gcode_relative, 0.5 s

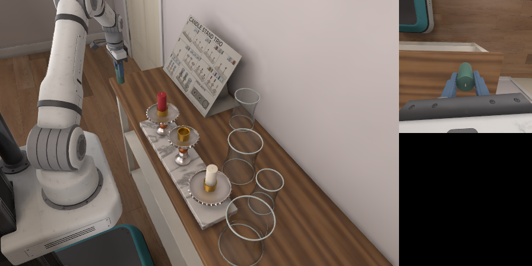R 352 565 104, 0 1 -100, -12 99 1, 32. Base. Camera 117 -595 865, 36 62 -70, 89 -45 6

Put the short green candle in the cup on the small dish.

G91 G1 X-28.0 Y-104.3 Z37.9 A0.0 B0.0 C0.0 S26.9
